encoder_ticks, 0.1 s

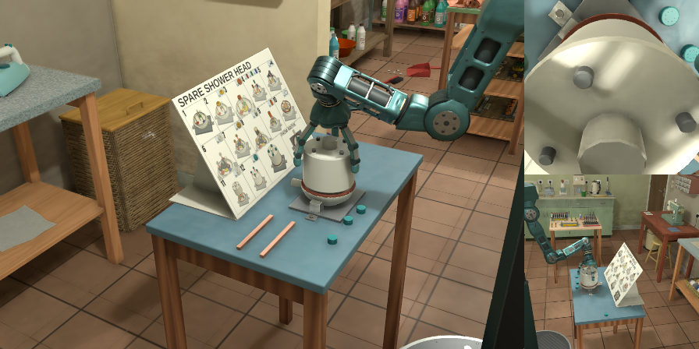R joints 26 12 101 -43 -108 -105, 373 -220 126, 0 0 -100, 44 90 0, 141, tips 0 -79 153, 68 39 153, -68 39 153. Torso joints 800. Base. Camera 725 985 766, -13 -87 -48, -99 17 -2
2340,2184,3193,1563,825,858,141,0,-79,153,68,39,153,-68,39,153,800,0,0,2048

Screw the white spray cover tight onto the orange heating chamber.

2340,2183,3224,1564,826,810,140,0,-79,153,69,39,153,-68,39,153,801,0,0,2048
